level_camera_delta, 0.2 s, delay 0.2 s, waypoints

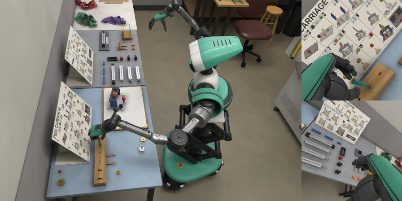R 114 958 1620, 0 100 -1, -99 0 11, 96, tips 15 -12 123, 21 106 124, 4 106 125, -13 107 122, -28 104 102. L -224 1167 781, 0 100 0, 98 0 -19, 25, tips 15 -27 125, 23 -67 126, 6 -67 125, -10 -41 66, -21 -39 59. Base. Camera 1286, 5 73 68, 100 -6 0

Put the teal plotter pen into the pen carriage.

R500500500501500500500 L500504499500500500496t500496500i500503500m500503500r500500499l501499500 B500500500
